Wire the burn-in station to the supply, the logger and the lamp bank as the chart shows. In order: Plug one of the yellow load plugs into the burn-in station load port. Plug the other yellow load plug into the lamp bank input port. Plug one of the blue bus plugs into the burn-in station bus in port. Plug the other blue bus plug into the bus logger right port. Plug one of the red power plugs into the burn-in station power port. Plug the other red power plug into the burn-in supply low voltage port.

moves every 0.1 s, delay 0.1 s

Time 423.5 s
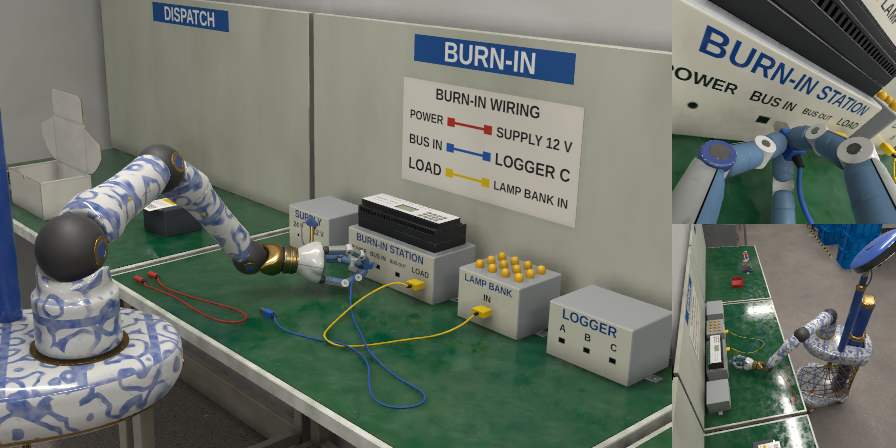C519 R517685738597514518519493402005t500494645i512505646m489505646e418616686

R500504506501499500500
R500505506
R500504506501499500500
R501502505t501508495i476492484
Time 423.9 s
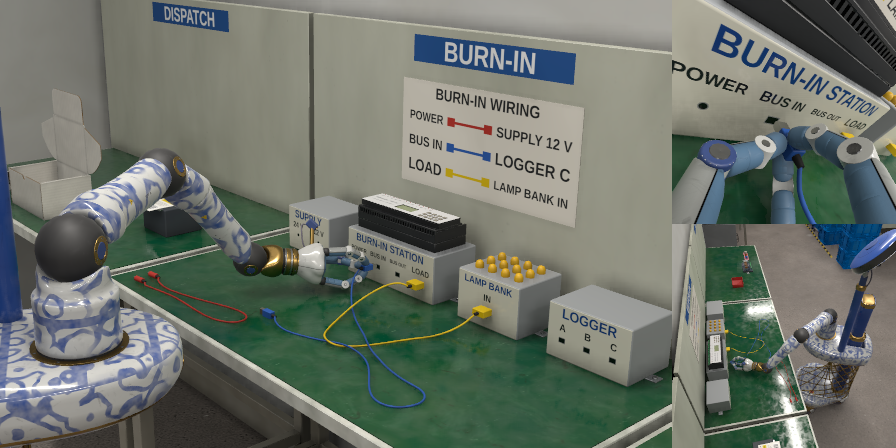C519 R517687740597514519520494402005t500494645i512505646m489505646e418618686

R502502504500499501500
hold
hold
Rt501508496
Rt501507496
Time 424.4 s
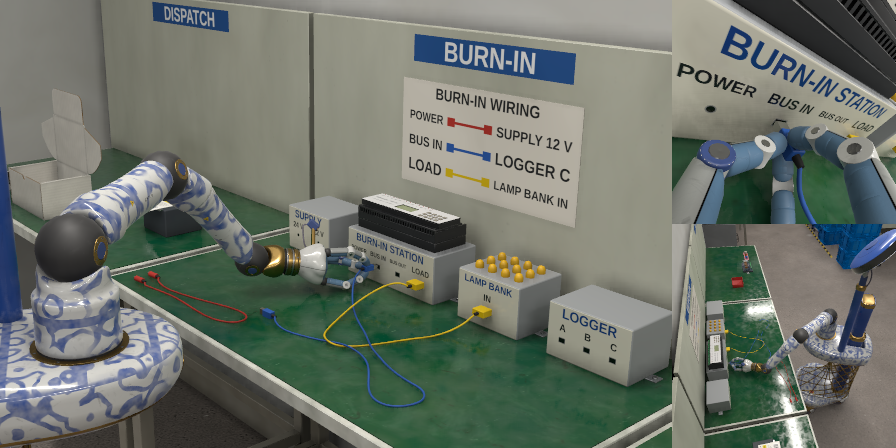C519 R517687741597515520521494402005t500494645i512505646m489505646e419619686

Rt501507496
R502501500t501507496i475493484
R504502500t501507496
R504502500t501507496
R503500500t501507496
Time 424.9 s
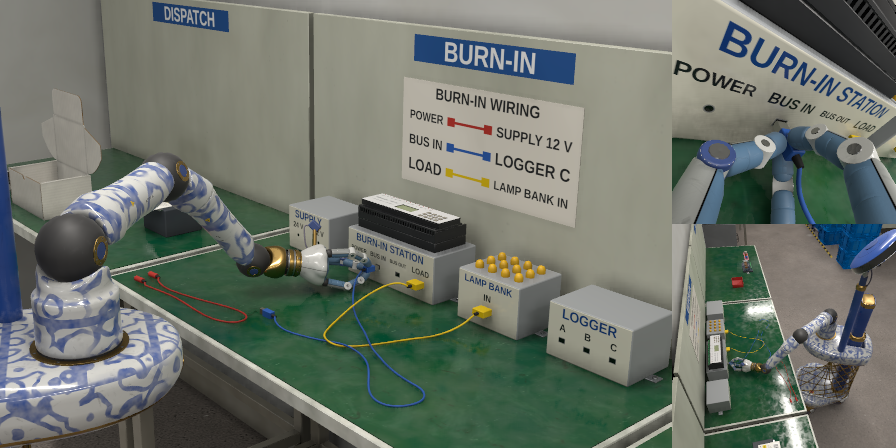C519 R518688741597515520521494402005t500494645i512506646m489505646e420620686

R502500500t501507496
R502500501t501507496
R502500501t501507497
R503500501t501507497
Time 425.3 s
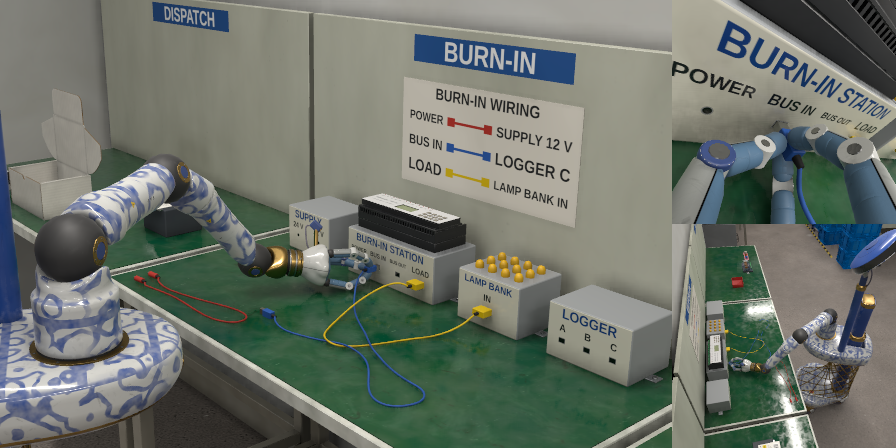C519 R519688742597515520521494402005t500494645i512506646m489505646e420620686

R503500502500499500500t501506497i475492484
R504500502t501506496m524493485
R504500502500499500500t501506497
R504500502t501506497
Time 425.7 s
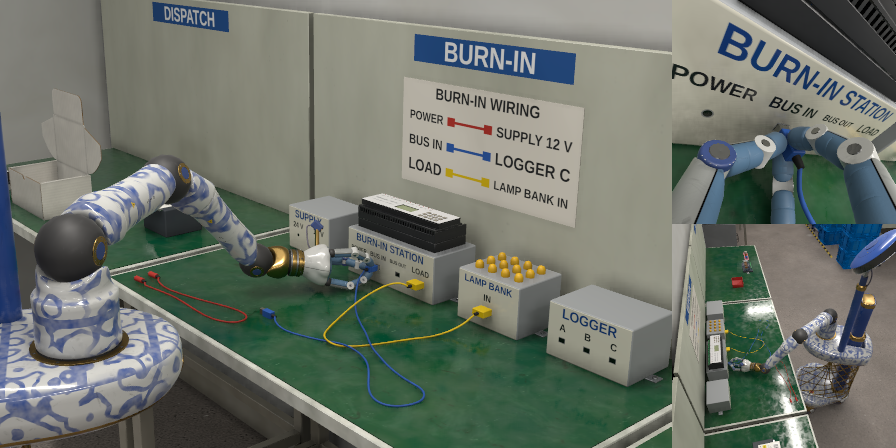C519 R520688742597515521522494403005t500494645i512506646m489505646e421621686

R500500500
hold
hold
Rt501506497
Rt501506497
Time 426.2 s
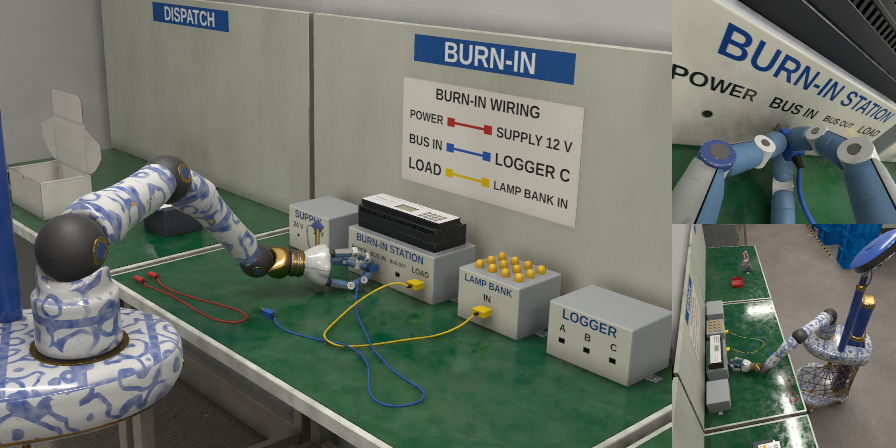C519 R520688742597515521523494403005t500494645i512506646m489505646e421621686

R501500500t501506497
Rt501506497
R502500500500499500500t501506497
R503500501t501506497
R505500503t501506497
R506500504t501505497i475492483
R507500504500499500500t501505497
